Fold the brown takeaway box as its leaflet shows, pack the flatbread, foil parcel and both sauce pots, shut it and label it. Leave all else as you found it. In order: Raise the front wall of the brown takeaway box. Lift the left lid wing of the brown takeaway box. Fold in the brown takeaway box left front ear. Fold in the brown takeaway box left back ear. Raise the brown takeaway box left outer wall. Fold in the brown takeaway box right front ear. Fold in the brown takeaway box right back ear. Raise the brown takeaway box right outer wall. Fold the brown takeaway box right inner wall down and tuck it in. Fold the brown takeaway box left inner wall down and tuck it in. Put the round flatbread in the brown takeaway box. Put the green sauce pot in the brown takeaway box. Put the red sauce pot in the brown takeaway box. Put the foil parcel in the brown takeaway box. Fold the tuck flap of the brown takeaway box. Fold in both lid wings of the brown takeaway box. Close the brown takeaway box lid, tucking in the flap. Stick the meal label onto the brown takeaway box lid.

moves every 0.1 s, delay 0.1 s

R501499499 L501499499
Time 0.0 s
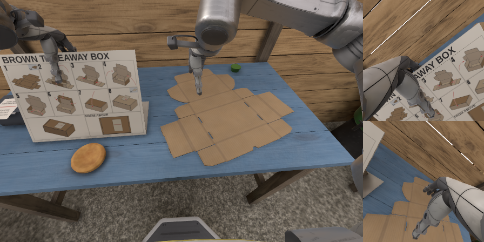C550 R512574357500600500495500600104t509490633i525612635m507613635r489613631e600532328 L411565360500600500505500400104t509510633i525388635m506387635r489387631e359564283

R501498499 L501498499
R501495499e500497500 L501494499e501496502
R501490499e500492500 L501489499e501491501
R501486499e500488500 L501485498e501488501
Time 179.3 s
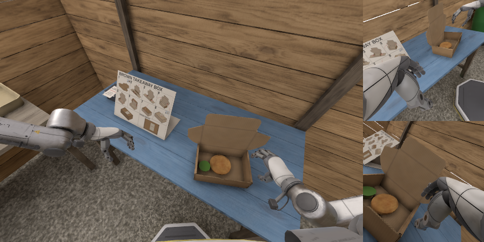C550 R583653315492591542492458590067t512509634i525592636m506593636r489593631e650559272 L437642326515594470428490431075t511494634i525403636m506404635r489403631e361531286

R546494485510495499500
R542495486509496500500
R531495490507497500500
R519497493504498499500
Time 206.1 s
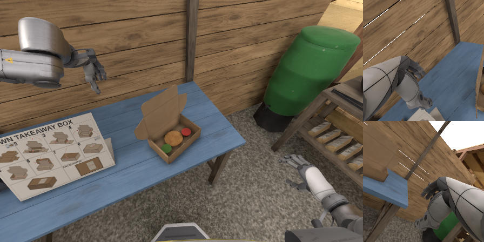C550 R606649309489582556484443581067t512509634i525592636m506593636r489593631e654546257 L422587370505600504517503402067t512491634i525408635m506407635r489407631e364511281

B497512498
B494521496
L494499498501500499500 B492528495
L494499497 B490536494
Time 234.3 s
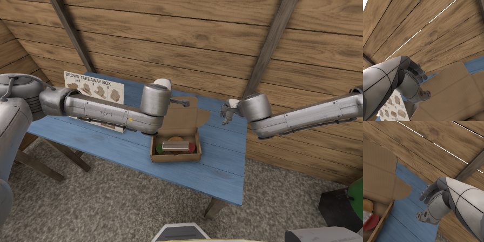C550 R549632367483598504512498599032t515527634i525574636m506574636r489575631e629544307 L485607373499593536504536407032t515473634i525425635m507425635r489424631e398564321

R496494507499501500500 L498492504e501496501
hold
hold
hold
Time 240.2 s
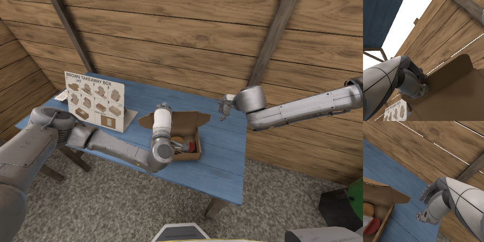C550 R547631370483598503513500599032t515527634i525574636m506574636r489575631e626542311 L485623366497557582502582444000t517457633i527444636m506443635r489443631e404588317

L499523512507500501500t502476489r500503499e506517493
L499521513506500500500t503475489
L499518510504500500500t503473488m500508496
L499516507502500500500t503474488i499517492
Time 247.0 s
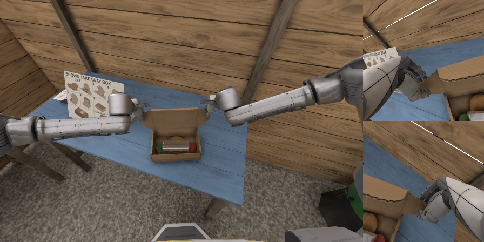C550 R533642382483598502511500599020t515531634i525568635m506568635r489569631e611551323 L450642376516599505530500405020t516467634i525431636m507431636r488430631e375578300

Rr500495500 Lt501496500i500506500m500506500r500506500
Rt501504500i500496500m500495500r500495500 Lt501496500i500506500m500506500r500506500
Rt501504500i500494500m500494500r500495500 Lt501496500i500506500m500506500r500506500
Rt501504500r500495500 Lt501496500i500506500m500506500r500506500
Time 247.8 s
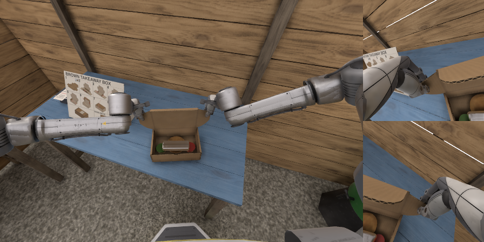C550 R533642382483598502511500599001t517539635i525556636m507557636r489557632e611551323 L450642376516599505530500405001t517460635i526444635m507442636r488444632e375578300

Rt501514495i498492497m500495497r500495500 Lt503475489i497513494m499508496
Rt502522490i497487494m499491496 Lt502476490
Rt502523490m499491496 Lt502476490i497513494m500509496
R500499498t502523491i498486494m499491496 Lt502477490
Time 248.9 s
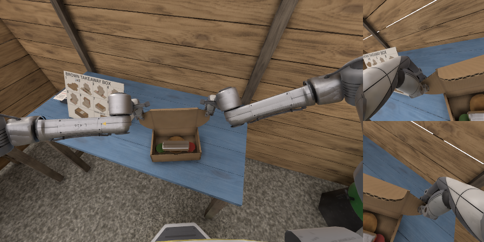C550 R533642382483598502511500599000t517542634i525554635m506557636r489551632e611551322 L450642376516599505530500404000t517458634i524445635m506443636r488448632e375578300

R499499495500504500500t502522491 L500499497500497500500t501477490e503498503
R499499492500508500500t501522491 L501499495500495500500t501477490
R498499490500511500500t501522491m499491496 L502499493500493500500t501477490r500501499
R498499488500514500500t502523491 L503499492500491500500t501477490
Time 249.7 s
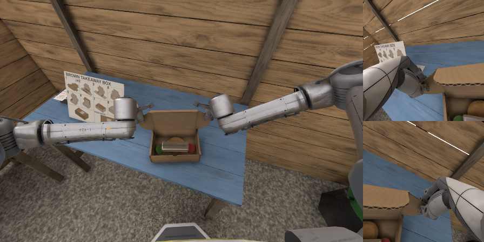C550 R533643376482598508538499592000t517542634i525554635m507557636r489551632e609556324 L451643372516598510548501412000t517457634i523444635m506443636r488449631e377581301

R493501488503507504500t501522491e497510501 L509500490503494496500t500478490r500499500
R492501489504506505500t501522491i496486494m500492496e497509501 L509501490504494495500t500478491i498515494
R492502489503506505500t501522491i496485493 L509501490504494495500t499478491i498516493r500497502
R491502489503507506500t501522491m500494497 L510501490503493495500t499479491i498517493
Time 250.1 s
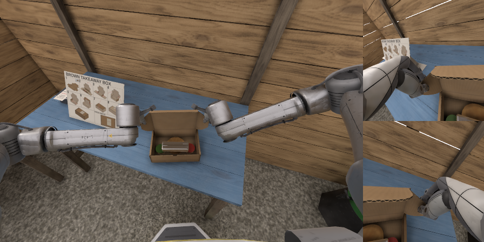C550 R531643372478596515548497587000t517542633i524556636m506555635r489551632e608559324 L453643369520596517557503418000t517457633i524442636m506444635r488450630e378586299

R491502491503508507500t501522491i497483492 L510502491503493494500t499478491m500506497r500500501
R490503492502508507500t501522491i497484493m499495498 L511502492503492493500t499478490i498516493e507512499
R488503492501508508500t501522491 L512503493502491492500t499478491m500504498
R487503493501509509500t501522491m500496499e496526496 L513503494502491491500t499478490i497517493
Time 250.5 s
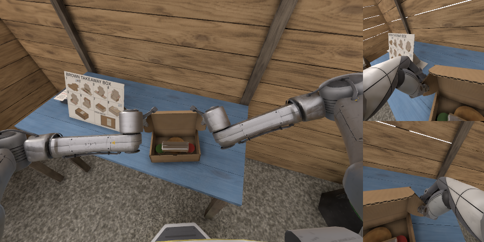C550 R528644369472594522560500580000t517542634i526558636m506553634r489551632e608565324 L456644366525594524567501426000t517457634i525440637m506446634r488449632e380592298

R486503494502510509500t501522491m500497499e497535493 L514503494502491491500t499478490
R487504493502509509500t501523490i496482492m500498499e496537491 L515503494502491492500t499478490
R487504493502508508500t501523490e495536490 L514504493503492492500t498478491
R487505492503507508500t502524490i496482492m500495497e495537488 L515505493504493492500t502476490i497520492m500506497
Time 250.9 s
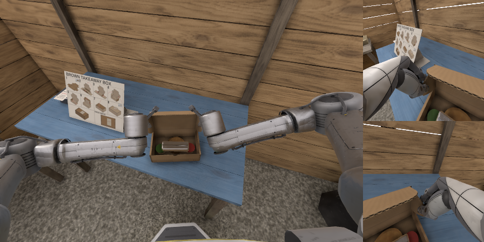C550 R525644367465589529572506569000t517541634i525559637m506554634r489551632e608577321 L460644364531590532579495438000t517458634i525439637m506446634r488449632e383598297

R487507491505505507500t502523490e495538486 L514507491505495493500t502476490
R489510489508502505500t502523490e496538483 L512510489508499495500t502476490
R492512487510500504500t502523490i498480492e498538479 L510512487510502497500t502476490
R494514485512498503500t502523490e500537475 L510513486512503498500t503476490i496520492e502525476
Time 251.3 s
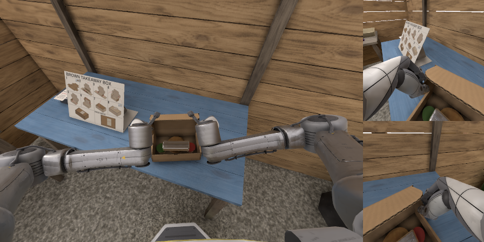C550 R523647363463584541578505562001t517541634i523561637m507555635r489551632e606592315 L462647361532584544584496446000t517458634i526438637m507444635r488449632e386605293

R494515485513496503500t502523490e500535474 L509515486513504498500t503476490e504531468
R494517486513496502500t502523490e500533472 L509517486513504498500t503476490e504530467
R494519486513496502500t502523490e499532471 L508519487513504499500t503476490e504527466
R494521487514496502500t502523490e499530470 L507521488514504499500t503476490e505526466
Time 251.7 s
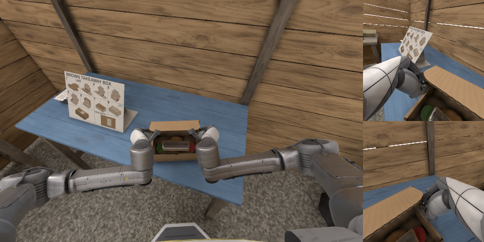C550 R523652358463574557579493561001t517541634i525561637m507555635r489551632e606608304 L462652356532574560584507447001t517458634i525438637m507444635r488449632e387617282

R494522489514496502500t502523490e498528470 L506522489514504500500t503476490e505523466
R494521490513496501500t502524490e497525471 L506521490513504500500t503476490e506520468
R495518492510496501500t502524490e498519475 L505518492511504500500t503476490e505516473
R495514494507496501500t502524490e499513482 L505514494507504500500t503476490e504511481
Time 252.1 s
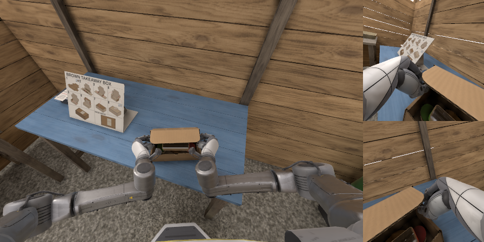C550 R523659354462559571579482558001t517541634i525561637m507555635r489551632e605621291 L462659352531560574584519449001t517458634i525438637m507444635r488449632e390628267

R495509496504496500500t503524490e500507490 L505510497504504500500t503476490e502505489
Rt503524490 Lt503475490m499507497
Rt503524490 Lt503475490m499506497
Rt503524490 Lt503475490
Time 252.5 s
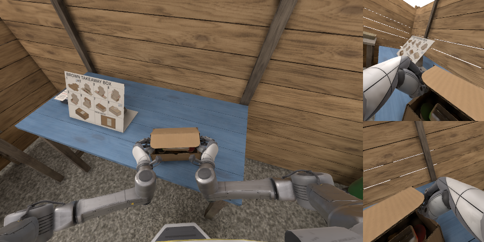C550 R523661353461554575579478557001t517541634i525561637m507555635r489551632e604625285 L462661351531554578584522450001t517459634i525438637m506445635r488449632e392631261

Rt503524490 Lt503475489
Rt501513496i498489497m499497499 Lt501487496i498511497m500503499
Rt500501500i500499500m500499500 Lt500501500i500501500m501500500
Rt500499500i500501500m500501500r500501500 Li500499500m500499500r500499500
hold
Rt500500499i500499499m500502499r500502500 Lt500500499i500501499m500499500r500498500
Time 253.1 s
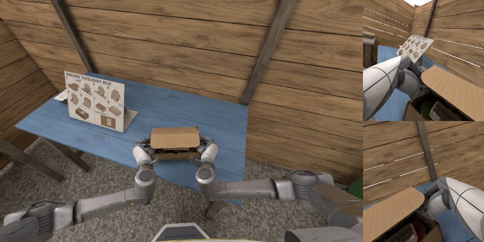C550 R523662353460555574579479558005t517538635i525564638m507555635r489551632e604625285 L463662351532555577583522449005t517461635i526435638m507444636r488449632e392631261

Rt500500499i500499499m500502500r500502500 Lm500498500r500498500
Rt499496499i499502498m500505500r500506500 Lt499504500i499498499m500495500r500494500
Rt499491500i499505498m500511501r500509500 Lt499509500i499496498m500489500r500491500
Rt498488500i499508497m500513500r500512500 Lt498512500i499493497m500487500r500488500
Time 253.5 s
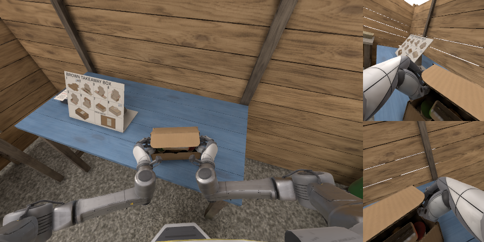C550 R522662353459555573578479560011t516536634i525568637m507559635r489556631e605625285 L463662350533555576583522448011t516463634i525432637m506440635r488444632e392631261

Rt498489500i499510497m500514500r500514500 Lt498511500i499491496m500487500r500486500
Rt498490500i500512498m500512500r500516500 Lt498510500i499489497m500488500r500484500
Rt498490500i500511499m500512500 Lt498510500i499489499m500489500
Rt498490500i501508501m500511500r500513500 Lt498510500i500492502m500489500r500488500
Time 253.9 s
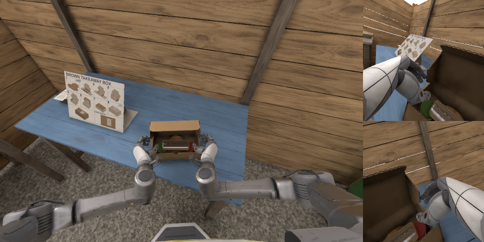C550 R522662353459556572577479560040t514522634i524581633m507576635r489574631e605624285 L464662350534556576582521448038t514476634i524420633m506424635r488426632e392631261

Rt499494500i500504502r500511500 Li501496502m500492500r500489500
Ri500501502r500508500 Lt500503500
Rt500501500
Rt500501500
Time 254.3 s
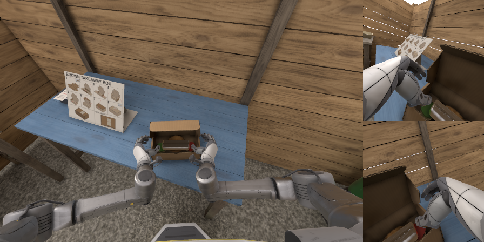C550 R522662353459556572577479560055t513515634i525586635m507586635r489586631e605624285 L464662350534556576582521447054t513484634i525414635m506414635r488414632e392631261

hold
L500499498
R501499498e501503494 L499498497e501503494
R503496494e503506487 L497496494e501505486
R506492489e507506481 L495492489e497503483
R510488486500499499500e512504478 L490487486500501501500
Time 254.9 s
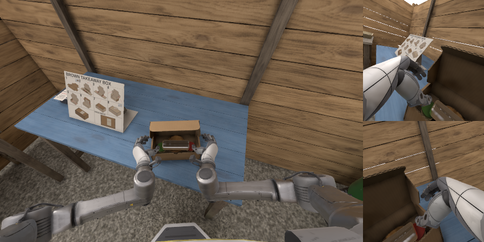C550 R523661352459556572577479560054t513516634i524586636m507586635r489586631e605626281 L463661349534556576582521447054t513484634i525414635m506414635r488414632e392632257

R513487485500497497500e516501477 L484482485498503503500
R514488489499494495500e520496481 L480477489496505505500
R513490494498491492500e523488490 L477474496494507508500
R513491499498489490500 L479470503493509510500
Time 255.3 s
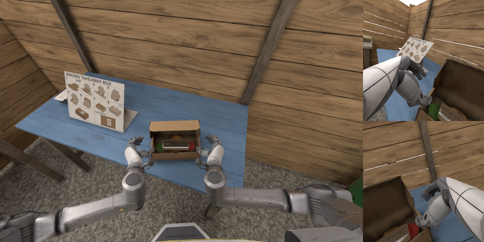C550 R528656347458559569573477564054t513516634i524586636m507586635r489586631e612626273 L457654344535560572579523443054t513484634i525414635m506414635r488414632e383627254

R513492502498488489500 L485465508492510511500
R513493502497487488500 L492462511492510511500e478467527
R513493502497487488500 L498459512492511511500e483465534
R512493503497487488500 L503460512491511512500e489467537
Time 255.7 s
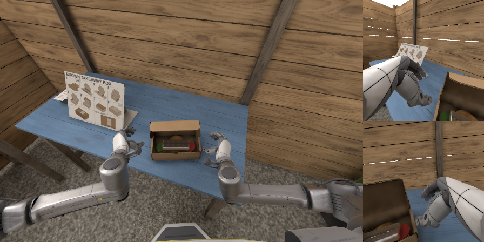C550 R533653347457568559556468577054t513516634i524586636m507586635r489586631e623616275 L450640346534573560566527430054t513484634i525414635m506414635r488414632e371613261

R511493503497487488500 L508463512491510512500e496470539
R511493505497487489500 L515470512492510512500e505475541
R510495507497487489500 L525478512492511511500e514481544
R508496509497487488500 L533485513491511511500e523486547
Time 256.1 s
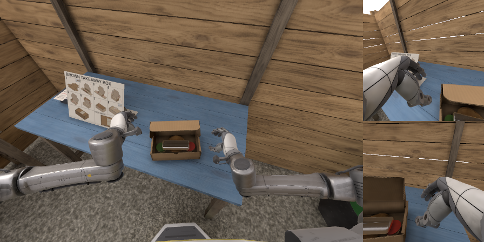C550 R538651348460578548533464587054t513516634i524586636m507586635r489586631e632602279 L453626351528585544548527417054t513484634i525414635m506414635r488414632e369600277

R507496511497487488500 L537490513491511512500e531488549
R507497512497487488500 L540493513492510512500e535488548
R506497512497487488500 L541493512492510511500e537483546
R506497511497487488500 L541493512491511511500e537476544
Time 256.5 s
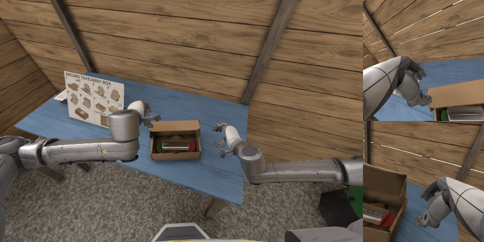C550 R542650352467587537509464593054t513516634i524586636m507586635r489586631e636589285 L468621357518594528530522407054t513484634i525414635m506414635r488414632e382594298

R506496511497487488500 L540493512491511511500e538476540
R506496511497488489500 L536494511492510510500e538480533
R505497510497488489500 L531494509494508508500
R504497508497490491500 L522495506496506506500
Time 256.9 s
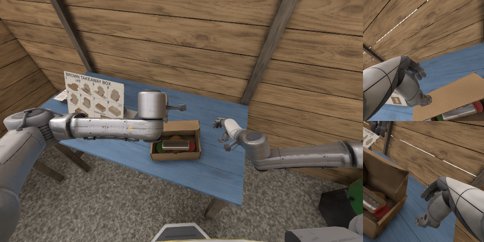C550 R545650357477593527484469594054t513516634i524586636m507586635r489586631e637578291 L485620362505599513511513401054t513484634i525414635m506414635r488414632e398585315

R502497505498493494500 L511497503498503503500
R500498502499496496500 L503498500499501501500
L500499499
hold
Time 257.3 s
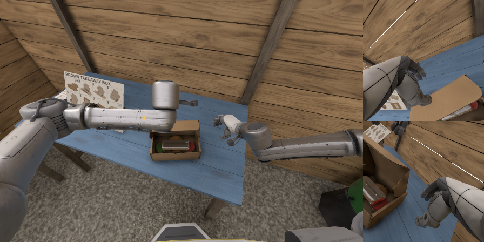C550 R546650360484596522471474592054t513516634i524586636m507586635r489586631e636571294 L491618363499600509505509400054t513484634i525414635m506414635r488414632e405582319

hold
hold
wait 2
R498499499 L498499498
R497499499
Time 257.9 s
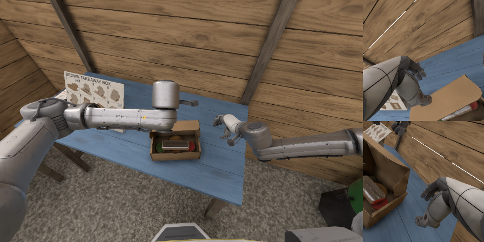C550 R546650360484596522471474592054t513516634i524586636m507586635r489586631e636571295 L492619364499600509505509400054t513484634i525414635m506414635r488414632e406582320

L498499499
hold
hold
L500510491503501500500
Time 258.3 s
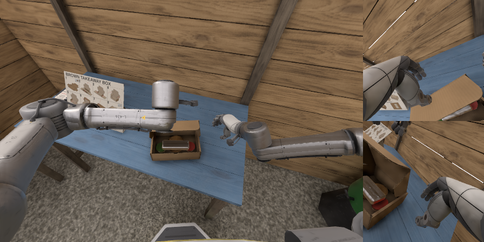C550 R546650360484596522471474592054t513516634i524586636m507586635r489586631e636571295 L491619364499600509505509400054t513484634i525414635m506414635r488414632e405582319

L500521484506501500500
L499524483505501500500
L499521487503500500500e499513493
L500520489e500510495
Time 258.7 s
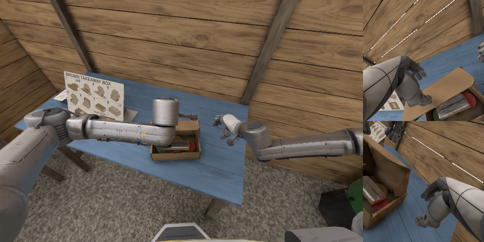C550 R546650360484596522471474592054t513516634i524586636m507586635r489586631e636572295 L491627359499599515504515401054t513484634i525414635m506414635r488414632e405588317

L500519491
L499519492
L499519493
L499518495
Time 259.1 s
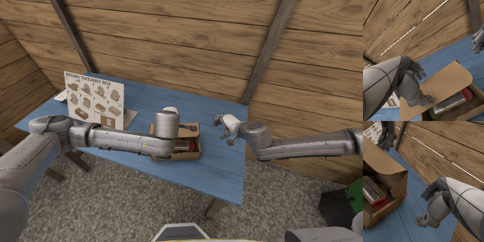C550 R546650360484596522471474592054t513516634i524586636m507586635r489586631e636572295 L492635355499599515504515401054t513484634i525414635m506414635r488414632e404593314

L499519497
L499519501502500500500e500507496
L499518503504500500500e500506497
L498518501507500500500t500498500
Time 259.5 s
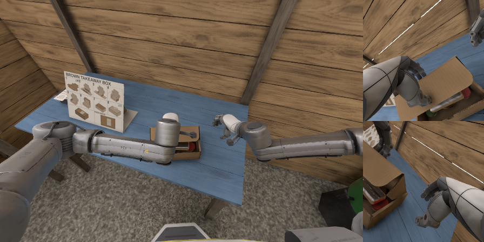C550 R546650360484596522471474592054t513516634i524586636m507586635r489586631e636572295 L492642355499599516504516401055t513485634i525414635m506414635r488414632e405597312

L498518499510500500500
L499518494514500501500
L499518490516500501500t501497500
L499518489516500500500t501497500e504517488
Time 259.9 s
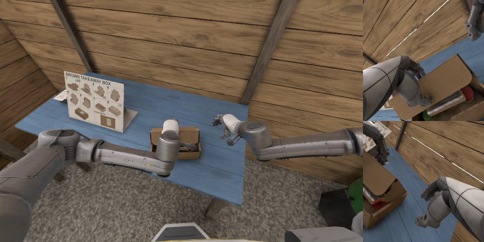C550 R546650360484596522471474592054t513516634i524586636m507586635r489586631e636571295 L492651355498595533504533406055t513486634i525414635m506414635r488414632e405603308

R499499499 L499518490515500500500e504515490
L499518491511500500500t501497500e504513491
L499517493507500500500
L500515493
